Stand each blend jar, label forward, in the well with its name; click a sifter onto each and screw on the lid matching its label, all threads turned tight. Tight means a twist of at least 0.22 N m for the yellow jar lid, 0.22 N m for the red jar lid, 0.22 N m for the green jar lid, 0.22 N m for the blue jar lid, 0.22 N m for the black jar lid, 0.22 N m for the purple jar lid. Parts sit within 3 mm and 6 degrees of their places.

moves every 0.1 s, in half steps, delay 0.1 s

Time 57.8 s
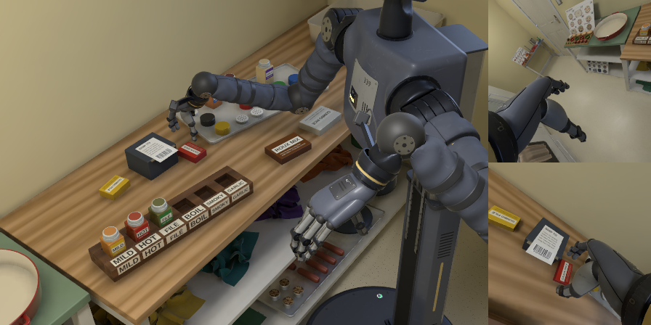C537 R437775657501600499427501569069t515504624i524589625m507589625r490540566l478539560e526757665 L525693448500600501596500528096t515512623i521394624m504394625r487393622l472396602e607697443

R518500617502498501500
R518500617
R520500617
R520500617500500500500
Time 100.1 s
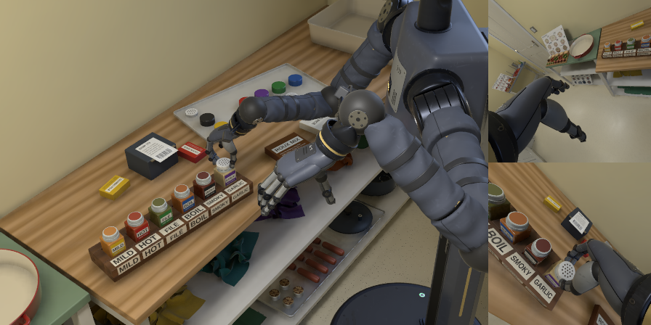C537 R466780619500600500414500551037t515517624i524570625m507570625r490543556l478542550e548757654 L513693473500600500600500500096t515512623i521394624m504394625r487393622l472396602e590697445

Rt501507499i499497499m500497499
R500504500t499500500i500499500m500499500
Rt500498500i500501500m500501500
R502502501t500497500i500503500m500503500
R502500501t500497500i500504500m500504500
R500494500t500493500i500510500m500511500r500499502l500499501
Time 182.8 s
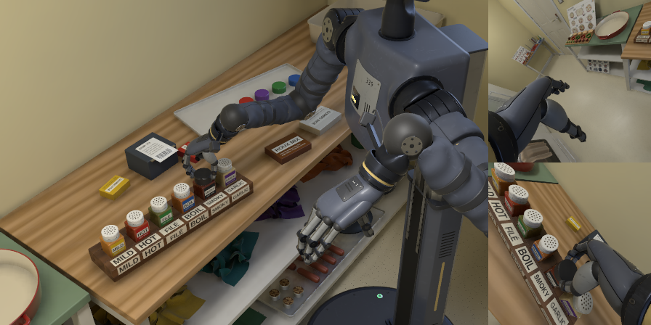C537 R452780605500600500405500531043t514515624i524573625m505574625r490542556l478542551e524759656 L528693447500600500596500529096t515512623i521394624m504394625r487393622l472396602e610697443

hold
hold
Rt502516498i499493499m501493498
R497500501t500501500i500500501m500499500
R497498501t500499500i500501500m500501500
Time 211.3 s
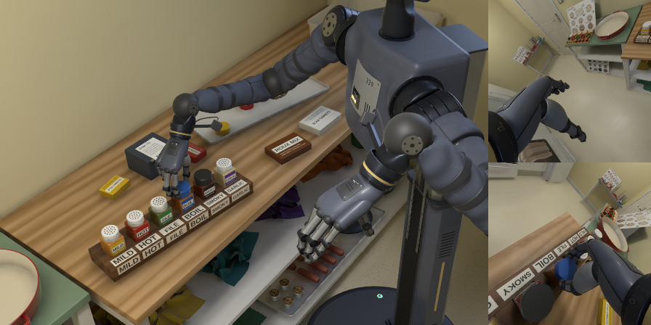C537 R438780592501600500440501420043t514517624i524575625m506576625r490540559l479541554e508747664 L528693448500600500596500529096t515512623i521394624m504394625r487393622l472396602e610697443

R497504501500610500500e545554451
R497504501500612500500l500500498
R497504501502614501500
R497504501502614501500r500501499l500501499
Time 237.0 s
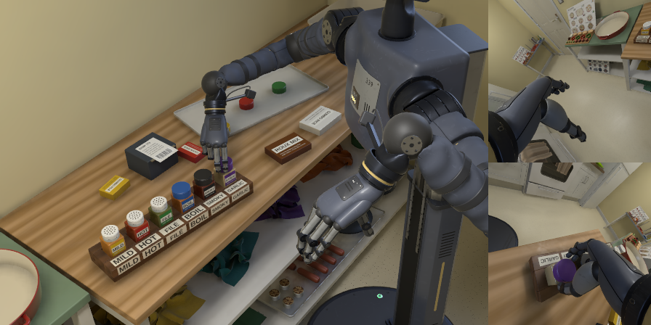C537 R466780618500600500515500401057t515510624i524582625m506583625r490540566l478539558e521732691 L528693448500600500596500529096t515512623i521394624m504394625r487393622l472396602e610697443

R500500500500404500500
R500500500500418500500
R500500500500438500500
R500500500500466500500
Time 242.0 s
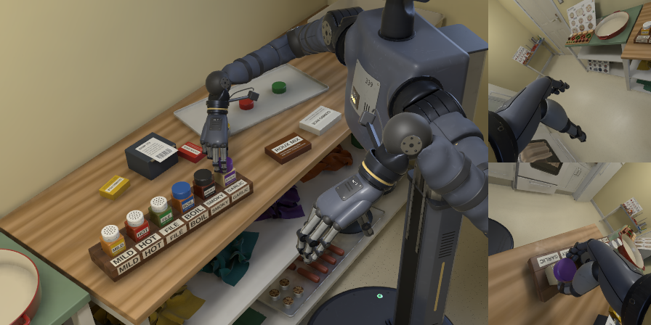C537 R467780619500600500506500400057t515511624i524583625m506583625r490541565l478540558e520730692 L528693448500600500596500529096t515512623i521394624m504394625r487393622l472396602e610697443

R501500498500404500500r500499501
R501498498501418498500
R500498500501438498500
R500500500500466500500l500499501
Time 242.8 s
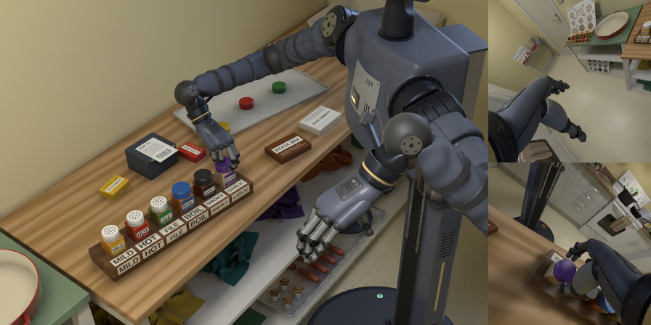C537 R467780619500600500573500431057t515511624i524583625m506583625r490540566l478539560e507733680 L528693448500600500596500529096t515512623i521394624m504394625r487393622l472396602e610697443

R500504500t500505500i500495500m500495500
R500504500t500505500i500495500
Rt500504500i500495500m500495500
R500502500t500499500i500495500m500495500
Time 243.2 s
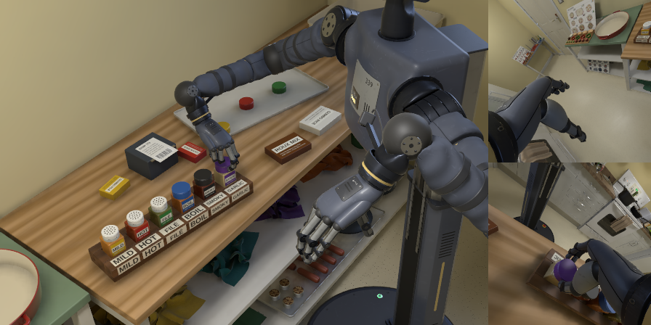C537 R467780619500600500573500432049t515514624i524578625m506578625r490540566l478539560e507733680 L528693447500600500596500529096t515512623i521394624m504394625r487393622l472396602e610697443

Ri500495500m501500500
R500502500t501510499i499496499m500497499r500500499l501501499
R500504500500504500500t501523496i499492498m500492498r500500497l501500497
R499502502500522500500t502531492i498488497m500487496l501500497
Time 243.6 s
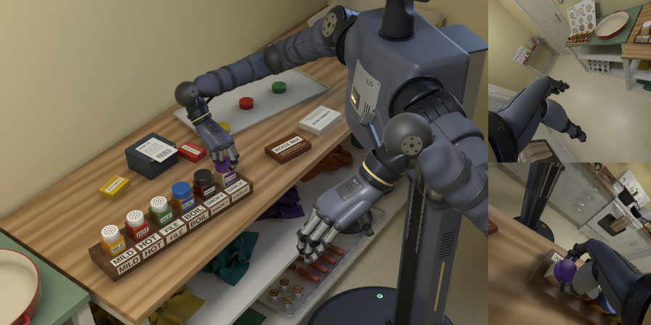C537 R467781619500600500572500431045t515515624i524575625m506576625r490540565l479539559e508733680 L528693447500600500596500529096t515512623i521394624m504394625r487393622l472396602e610697443

R500502500500546500500t502529493r500500497l501500497
R500502500500574500500t502529493i498485497m499485496r500500497l501500497
R500502500500596500500m499485496
R498502499500606500500r500500497l500500498
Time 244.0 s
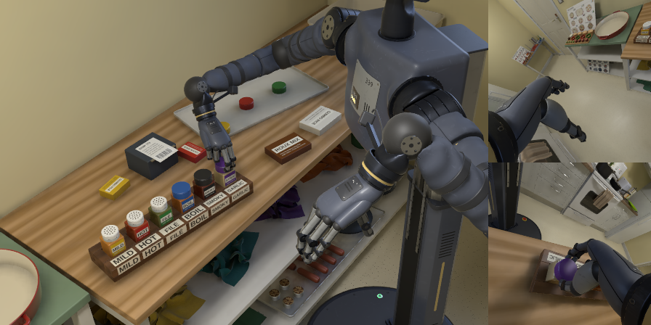C537 R467781619500600500528500404044t515517624i524575625m506576625r490540561l479539555e518731689 L528693448500600500596500529096t515512623i521394624m504394625r487393622l472396602e610697443

R498502499500608500500t503529493r500501497l500500498e570476551
R498502499499608502500e578512524
R498502499499608502500r500501497l500501498e591560489
R497502501500608500500e588584460
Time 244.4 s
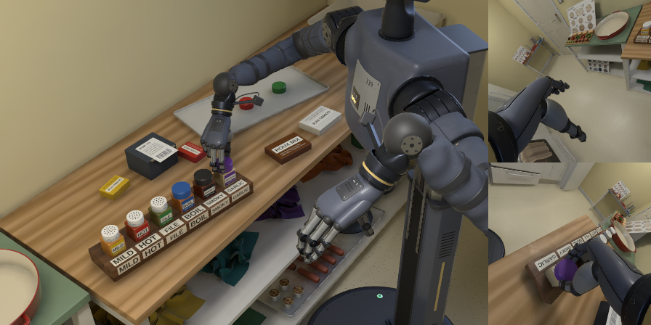C537 R467781618500600500450500413043t513516624i524574625m506576625r490541558l479539553e534734694 L528693448500600500596500529096t515512623i521394624m504394625r487393622l472396602e610697443

R497502501500606500500
R495502503502596501500t509529493r500501499l500501499
R494502505502582501500t513529493
R496502507502564501500t516529493m499484495r500501499l500501499
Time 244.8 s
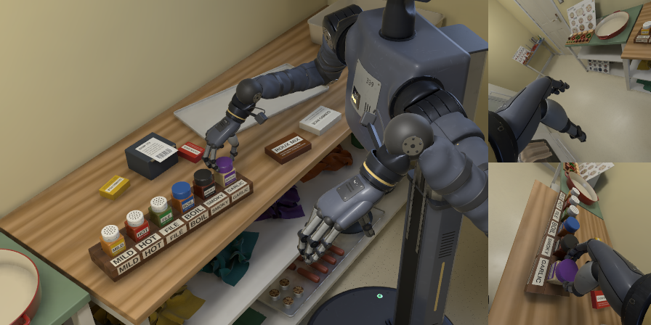C537 R467781618500600499406500465042t505518623i526573625m507576625r490541557l478541551e547751681 L528693447500600501596500529096t515512623i521394624m504394625r487393622l472396602e610697443

R496500507502548501500t519529493r499501499
R496500507502528501500
Rt521530493r500501500l500501500
hold
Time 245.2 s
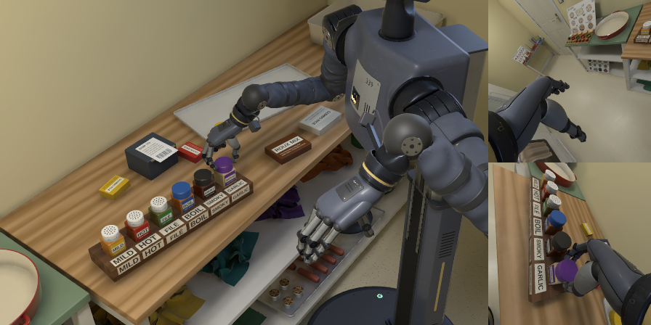C537 R466781618500600499401500485042t507517624i526573625m507576625r490542556l478542551e549756674 L528693447500600500596500529096t515512623i521394624m504394625r487393622l472396602e610697443

Rt520530492
hold
Rt515523495i497490498m499489497
R499502504t505508499i498496499m500496499
R499504504t499499500i500501500m500501500
Rt500498500i500502500m500502500
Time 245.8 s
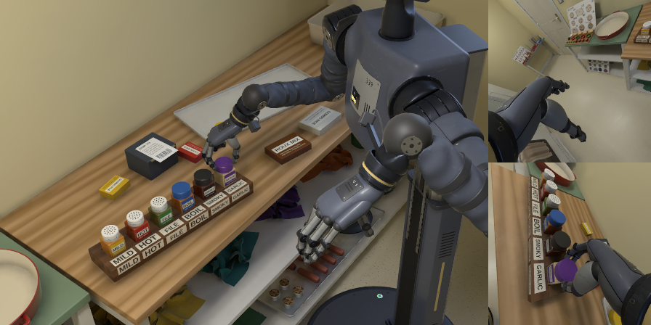C537 R466781619500600500401499485045t509516624i527575625m507576625r490543556l478542551e549756674 L528693447500600500596500529096t515512623i521394624m504394625r487393622l472396602e610697443

R499502502t500497500i500503500m500503500
R500498500t500496500i500503500m500504500
R500494500t503489500i499512500m500511500r500499502l501498503
R500486500t505492500i498511500m500509500r500498506l501497504
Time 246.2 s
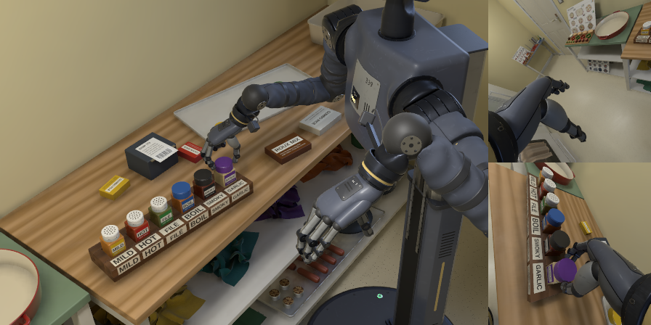C537 R466781619500600500401500487056t509510624i527580625m507582625r490542557l478542551e548756674 L527693448500600500596500529096t515512623i521394624m504394625r487393622l472396602e610697443

R499480502r500499504l500499504
R498470512500502500500t503499500i498502500l500499502
R498466527r500500502l500500502
R495476555500502500500
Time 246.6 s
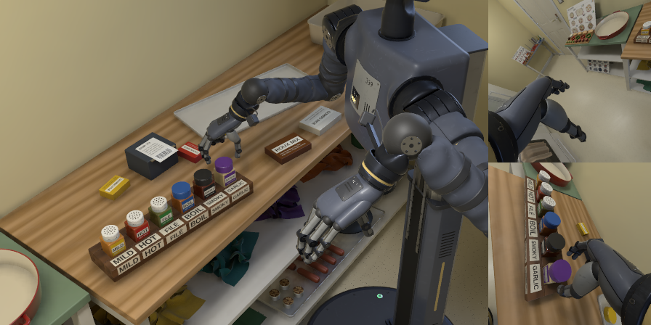C537 R466775622500600500401500488068t514505624i524588625m507588625r490541561l478540556e547754676 L528693447500600500596500529096t515512623i521394624m504394625r487393622l472396602e610697443

R493492582500504500500t501501500l500500502
R491500602501506498500r500500502e543468543
R491500610500506500500l500500502
R492500615500508500500r500500502
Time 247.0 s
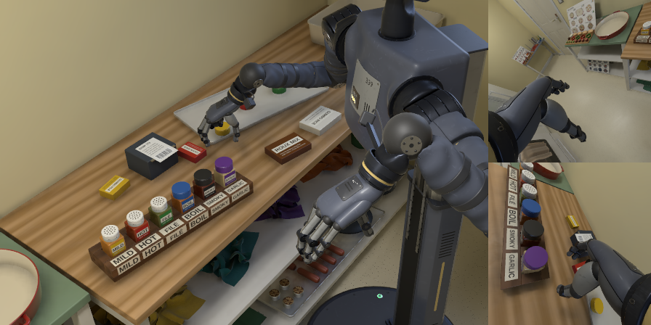C537 R464774643500600500400500491067t515506624i524588625m507588625r490541564l478540558e555747685 L528693448500600500596500529096t515512623i521394624m504394625r487393622l472396602e610697443

R492500615502508501500r500500502
R490504614502506501500l501500501
R490510614500506500500r500499501
R490526614500508500500
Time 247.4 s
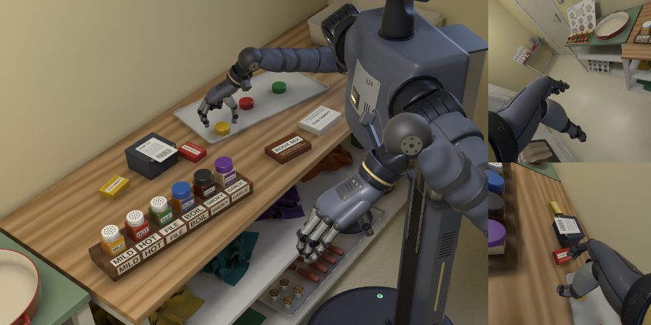C537 R463775668500600500400500496067t515506624i524588625m507588625r490541566l479539559e563740691 L528693447500600501596500529096t515512623i521394624m504394625r487393622l472396602e610697443

R490544612500508500500
R491564604502506501500
R492574592502506501500
R495570563
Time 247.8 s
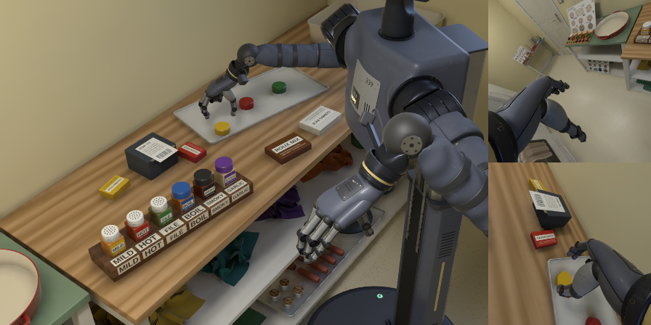C537 R461787691500600499400500501067t515506624i524588625m507588625r490540566l479540559e564739691 L528693448500600500596500529096t515512623i521394624m504394625r487393622l472396602e610697443

R497558537
R499536516
R501518504
hold
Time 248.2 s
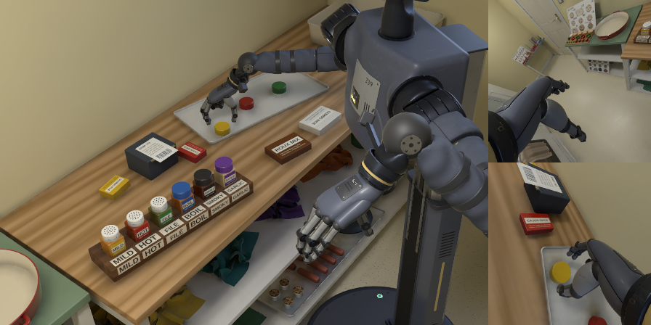C537 R460796696500600500400500502067t515506624i524588625m507588625r490540566l479540559e563740690 L528693448500600500596500529096t515512623i521394624m504394625r487393622l472396602e610697443

hold
hold
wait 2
R500508500500502500500t500507500i500495500m499495500
R500516500
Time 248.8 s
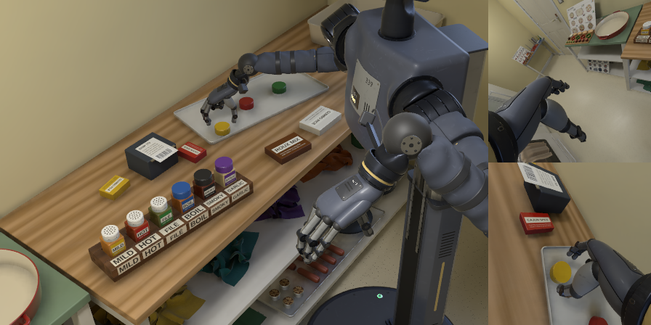C537 R460797696500600500400500502065t515507624i524587625m507587625r490540566l479540559e563741690 L528693448500600500596500529096t515512623i521394624m504394625r487393622l472396602e610697443

R501522498t500507500i500495500m500495500
R501522498t500505500i500495500m500495500
R500518500t500504500i500495500m500495500
R500512500t500504500i500495500m500495500
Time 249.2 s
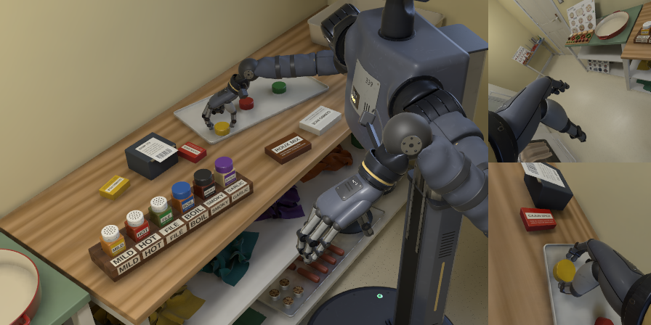C537 R460801696500600500400500503050t515515624i524580625m506580625r490540566l479540559e563742689 L528693448500600500596500529096t515512623i521394624m504394625r487393622l472396602e610697443

R500506500t500504500i500495500m500495500
Rt500499500i500495500m501500500
R502502501t501504500i500498500m500498500
Rt501516498i499494499m500493498r500501498l500500498
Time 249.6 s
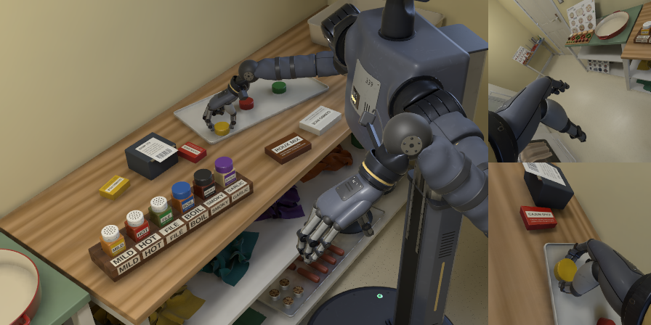C537 R461802696500600500400500503048t515514624i524576625m507578625r490540566l479540559e563743689 L528693447500600500596500529096t515512623i521394624m504394625r487393622l472396602e610697443

Rt502528495i499489498m499488497r500500497
R500502500t502529493i499487497m499487496l501500497
Rt502529493i499485497m500485496r500500497
Ri498485497r500500497l501501498
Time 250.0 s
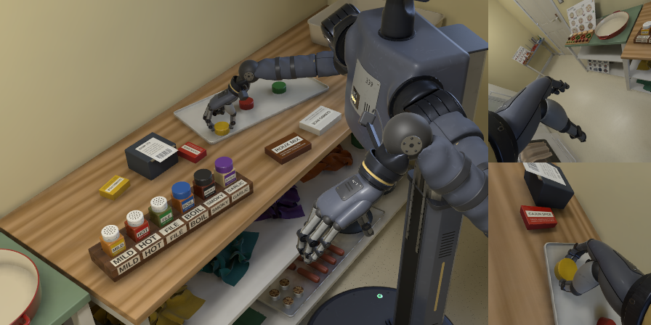C537 R461802696500600500400500503044t515518624i524576625m506577625r490540563l479540556e563743689 L528693447500600500596500529096t515512623i521394624m504394625r487393622l472396602e610697443

R500500500l500500498
R497494495501498498500m499485496r500500497l500500498
R494482486500492500500
R482454463500480500500t503529492r500501497l500501498
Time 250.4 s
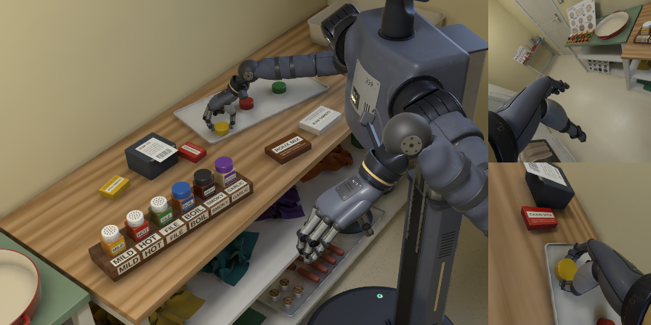C537 R460800695500600500400500500044t514517624i524576625m506577625r491540559l479540554e563742689 L528693448500600500596500529096t515512623i521394624m504394625r487393622l472396602e610697443

R472428441500466500500
R460410419500454500500
R454404404500446500500r499501498l500501498
R452410397500442500500
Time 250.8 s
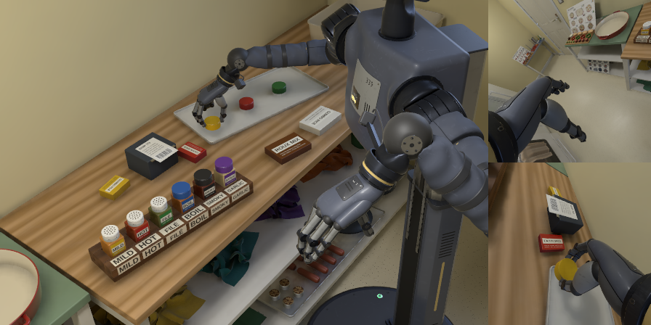C537 R452782678500600501405500468044t515518624i524576625m506577625r490541557l479541552e553734697 L528693448500600500596500529096t515512623i521394624m504394625r487393622l472396602e610697443

R453422395498442499500
R450446397498442499500r500502499
R450472399498442499500e398486485
R452490399497442501500e401512461
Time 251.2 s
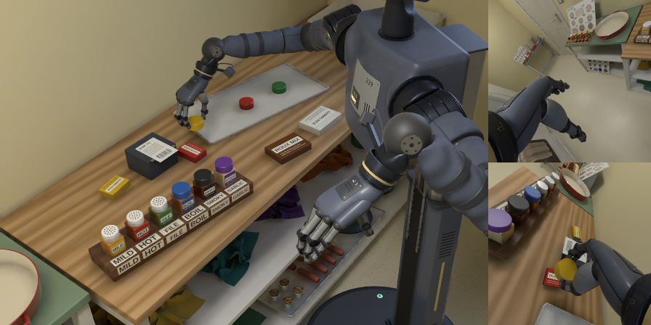C537 R441771655501600501428501430044t515518624i524576625m506577625r490543556l478542551e531726698 L528693448500600500596500529096t515512623i521394624m504394625r487393622l472396602e610697443

R452498399497444501500e405526443
R452500399498444499500e402532426
R452498397497442501500
R451498395497442501500
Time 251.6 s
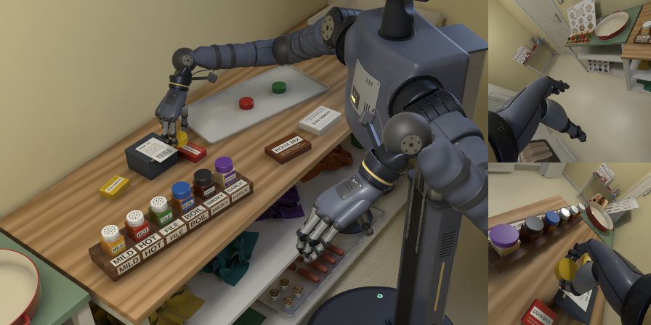C537 R431770634501600500465500406044t515518624i524576625m506577625r490543556l478542551e510732683 L528693448500600500596500529096t515512623i521394624m504394625r487393622l472396602e610697443

R451498395499442502500
R455498402499446502500
R460498412500450500500
R470498434500462500500
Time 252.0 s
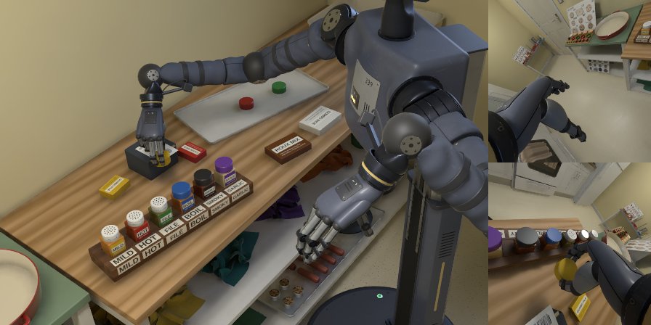C537 R421770612501600500506500400044t515518624i524576625m506577625r490543556l478542551e489730660 L527693447500600500596500529096t515512623i521394624m504394625r487393622l472396602e610697443

R481498459499478502500
R491502482499490502500
R497506497
hold
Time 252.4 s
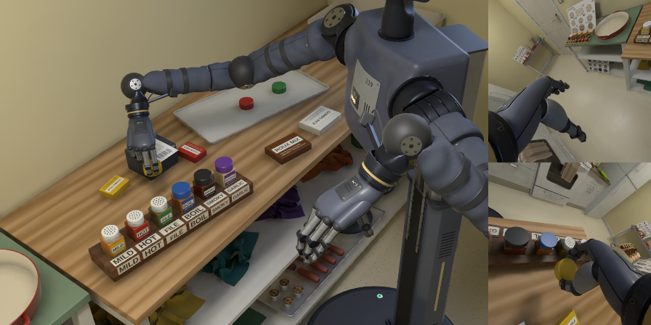C537 R418771606500600500517500401044t515518624i524576625m506577625r490543556l478542551e484728652 L528693447500600500596500529096t515512623i521394624m504394625r487393622l472396602e610697443

hold
hold
hold
B505500509
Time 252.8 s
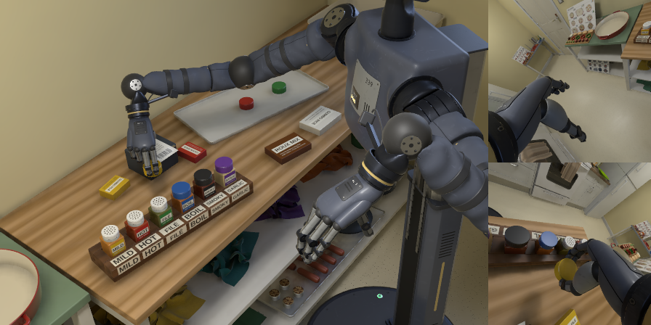C537 R418771606500600500516500401044t515518624i524576625m506577625r490543556l478542551e485728653 L527693447500600500596500529096t515512623i521394624m504394625r487393622l472396602e610697443

B515500525
R497502495 L499500497 B526501544
B534502557
R495504490503498499500 L495506490 B537502562
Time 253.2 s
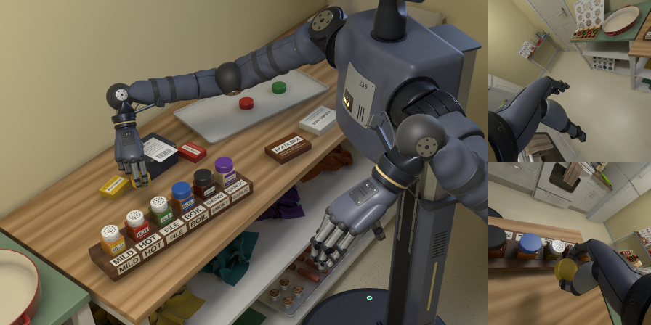C537 R407771583500600499528499404044t515518624i524576625m506577625r490543556l478542551e467728637 L534693439500600500592500540096t515512623i521394624m504394625r487393622l472396602e616697443

B535502557
B529501548
B520501533
R504496508 L504496508 B509500515
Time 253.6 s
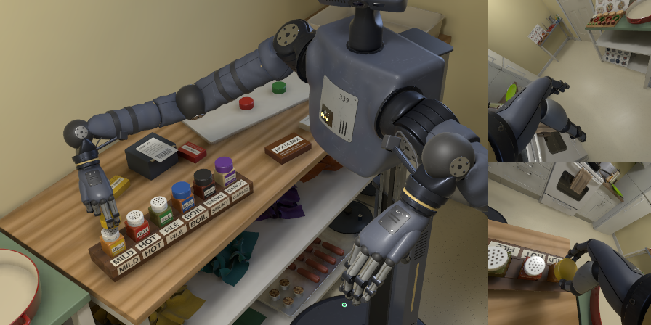C537 R396771551500600501542500409044t515518624i524576625m506577625r490543556l478542551e448728614 L543694427500600501585499553096t515512623i521394624m504394625r487393622l472396602e624698445

R501498509 L500496506
hold
L501498504
hold
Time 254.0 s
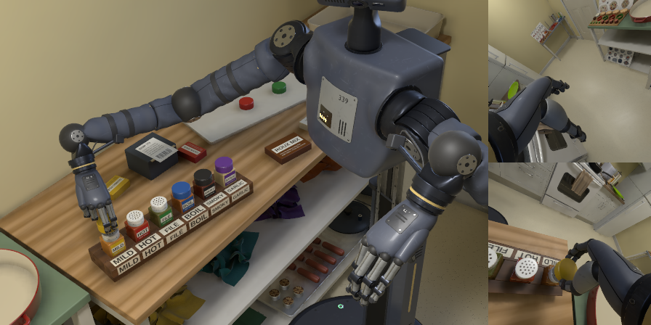C537 R396771552500600500543500410044t515518624i524576625m506577625r490543556l478542551e447728613 L544693428500600500584500554096t515512623i521394624m504394625r487393622l472396602e624697445

hold
hold
hold
hold
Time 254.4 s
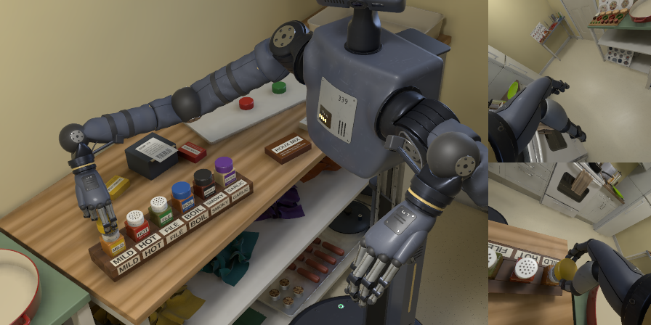C537 R396771552500600500543500410044t515518624i524576625m506577625r490543556l478542551e447728614 L543693427500600501585500553096t515512623i521394624m504394625r487393622l472396602e624697445

R503504505
R502510507500502500500
R501514504
R501514503
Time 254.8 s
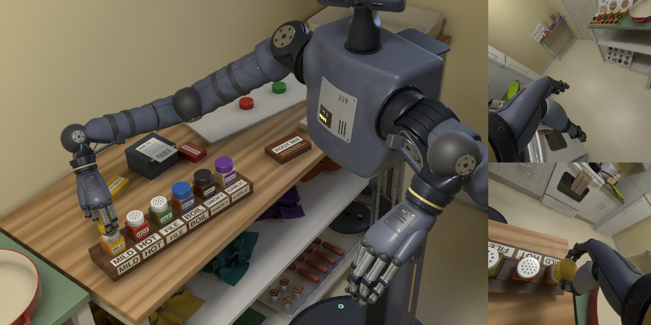C537 R396773552500600500542500409044t515518624i524576625m506577625r490543556l478542551e448729615 L543693427500600501585500553096t515512623i521394624m504394625r487393622l472396602e624697445

hold
R500502500
R500500500
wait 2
R498506499
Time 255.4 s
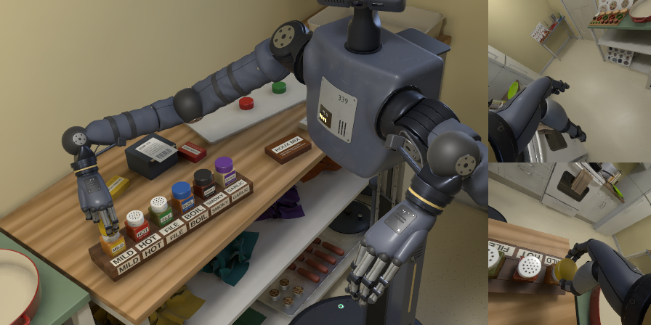C537 R396774553500600500542500409044t515518624i524576625m506577625r490543556l478542551e448729614 L544693427500600500584500553096t515512623i521394624m504394625r487393622l472396602e624697445

R496514499
R498524499
R500530500500504500500
R500522500500524500500
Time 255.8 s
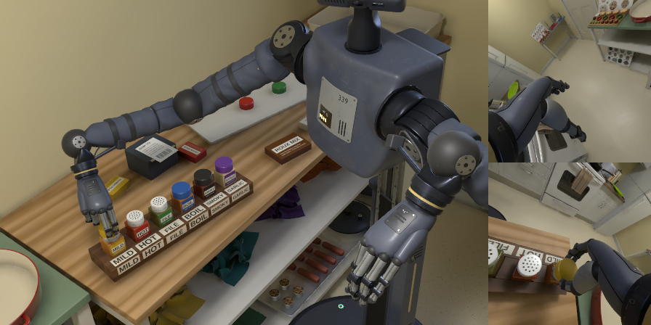C537 R396778552500600500541500409044t515518624i524576625m506577625r490543556l478542551e449730613 L544693427500600500584500553096t515512623i521394624m504394625r487393622l472396602e624697445

R500506500500548500500
R502504501500574500500
R500504500500596500500
R501504498500604500500e555554546
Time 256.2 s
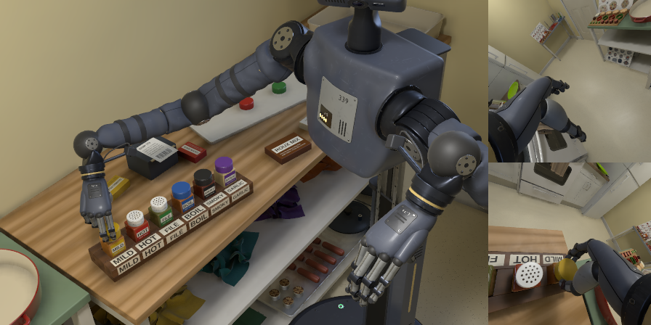C537 R396780552500600501500501400044t514518624i524576625m506577625r490543556l478542551e456738625 L544693428500600501585500553096t515512623i521394624m504394625r487393622l472396602e624697445

R500504500499604502500
R498504499500604500500e547548502
R499504497500604500500
R499504497500608500500
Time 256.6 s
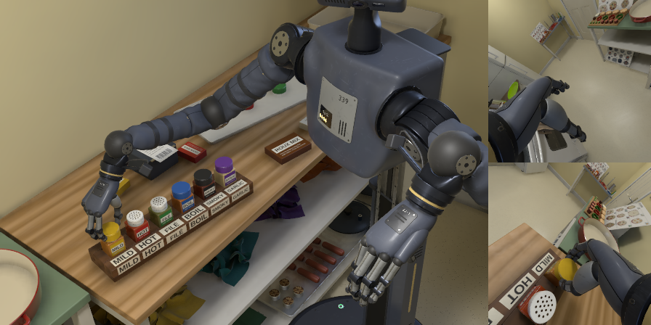C537 R396780552501600500429501429044t514518624i524576625m506577625r490543556l478542551e466748625 L544693428500600501584500553096t515512623i521394624m504394625r487393622l472396602e624697445

R498504499500612500500
R498504499502612501500
R498504499502612501500
R498504499502614501500e504496392
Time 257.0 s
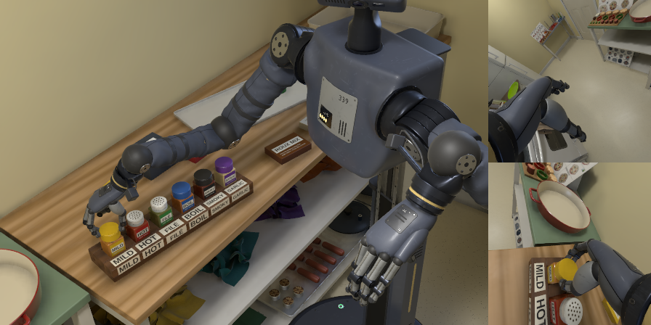C537 R395780552500600499400500504044t514518624i524576625m506577625r490543556l478542551e471754607 L544693427500600500584500553096t515512623i521394624m504394625r487393622l472396602e624697445

R497504501503614499500
R497504501503600499500e485468405
R500504500502582501500
R499502502502554501500
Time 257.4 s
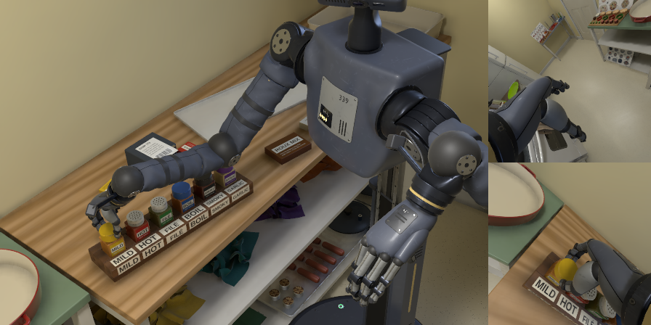C537 R395780552500600499432500573044t514518624i524576625m506577625r490543556l478542551e469749587 L544693427500600500584500553096t515512623i521394624m504394625r487393622l472396602e624697445

R499502502501524498500
hold
hold
Rt502521496i499490499m500490498
